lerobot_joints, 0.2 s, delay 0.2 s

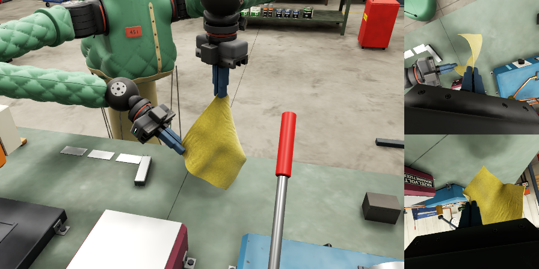R joints 93 57 -99 113 -137 35 55, 879 -217 161, 77 39 -50, -45 89 0, 2. L joints 106 5 -94 60 -76 95 157, 924 -132 313, 0 0 -100, 98 21 0, 2. Torso joints 673. Camera 1492 -519 636, -72 43 -54, 52 85 -2
{"right_j1.pos": 93.2, "right_j2.pos": 57.5, "right_j3.pos": -99.3, "right_j4.pos": 112.6, "right_j5.pos": -136.8, "right_j6.pos": 35.4, "right_j7.pos": 54.6, "right_grip.pos": 2, "left_j1.pos": 105.9, "left_j2.pos": 5.5, "left_j3.pos": -93.6, "left_j4.pos": 59.8, "left_j5.pos": -75.6, "left_j6.pos": 95.3, "left_j7.pos": 156.6, "left_grip.pos": 2, "t1.pos": 672.9}

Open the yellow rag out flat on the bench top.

{"right_j1.pos": 93.3, "right_j2.pos": 57.6, "right_j3.pos": -99.3, "right_j4.pos": 112.7, "right_j5.pos": -136.7, "right_j6.pos": 35.5, "right_j7.pos": 54.5, "right_grip.pos": 0, "left_j1.pos": 105.9, "left_j2.pos": 5.5, "left_j3.pos": -93.6, "left_j4.pos": 59.8, "left_j5.pos": -75.6, "left_j6.pos": 95.3, "left_j7.pos": 156.6, "left_grip.pos": 0, "t1.pos": 672.9}
